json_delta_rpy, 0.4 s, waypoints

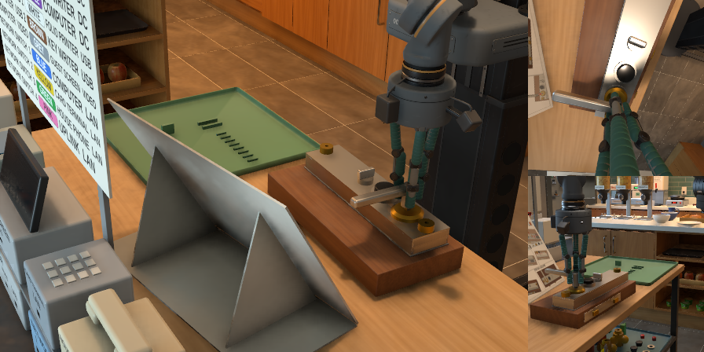R 483 425 937, 0 0 -100, -54 -84 -1, 21. Camera 1228 1229 1567, -44 -75 -49, -86 50 1

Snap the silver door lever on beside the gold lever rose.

{"arm": {"position": {"x": 0.0, "y": 0.0, "z": -4.9}, "rotation": {"roll": -0.1, "pitch": 0.0, "yaw": -0.1}, "grip": 0.09}}
